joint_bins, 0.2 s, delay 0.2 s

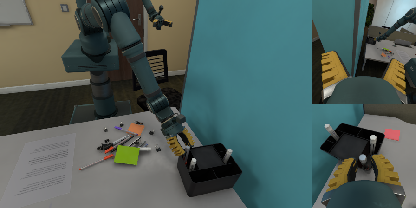R joints 70 55 10 87 7 -33 -25, 389 -759 113, 40 -69 -60, -86 -51 2, 34. L joints 12 34 2 117 74 64 31, 511 63 404, 15 -97 -17, -99 -16 2, 87. Torso joints 210. Camera 185 -1090 570, 20 79 -58, 97 -22 4

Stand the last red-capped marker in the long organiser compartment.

129 123 128 135 128 126 129 217 128 128 128 128 128 128 128 254 128
